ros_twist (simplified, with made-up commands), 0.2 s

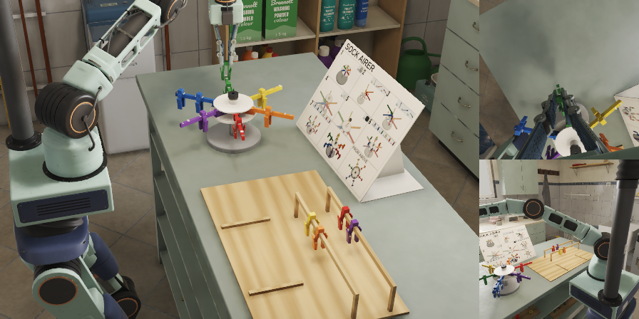R 524 460 1035, 0 0 -100, 99 -15 0, 14. Base. Camera 7 -1444 1980, 24 80 -55, 96 -28 0

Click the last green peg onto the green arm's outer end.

twist: {linear: {x: -0.001, y: 0.003, z: -0.111}, angular: {x: 0.00, y: 0.00, z: 0.00}}
gripper: {position: 0.000}
cmd_vel: {linear: {x: 0.000, y: 0.000}, angular: {z: 0.00}}
